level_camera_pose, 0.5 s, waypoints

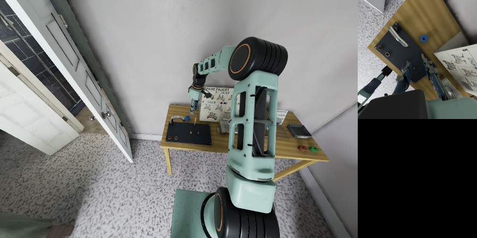R 103 566 592, -3 100 0, 54 1 84, 37. Base. Camera 742, 0 75 67, 100 0 0
R526641398497600500554501584037 B500500500

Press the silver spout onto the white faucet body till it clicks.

R495648400496600500512500599037
